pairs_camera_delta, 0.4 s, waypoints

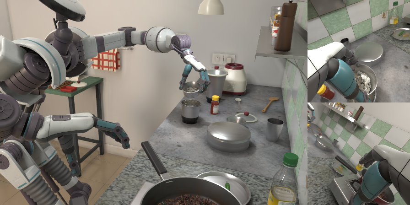R -141 135 712, 44 78 45, 85 -53 8, 119, tips 21 -14 152, 30 130 154, 6 130 155. L 196 -72 1389, -15 98 10, -85 -19 49, 84, tips 22 2 155, 30 -104 155, 6 -101 154. Base. Camera 1523, 1 -93 -36

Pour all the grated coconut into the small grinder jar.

R: position x=+0 y=+0 z=-1 rotation rx=+0.0 ry=+0.0 rz=+0.1 thumb thumb_x=+0 thumb_y=+0 thumb_z=+0 index index_x=+0 index_y=+0 index_z=+0 middle middle_x=+0 middle_y=+0 middle_z=+0 | L: position x=+36 y=-15 z=+63 rotation rx=+8.0 ry=+5.2 rz=-2.1 grip=-14 thumb thumb_x=+0 thumb_y=-24 thumb_z=+2 index index_x=-1 index_y=+18 index_z=-2 middle middle_x=+0 middle_y=+10 middle_z=-2 | base forward=+0 left=+0 turn_left=+0.0
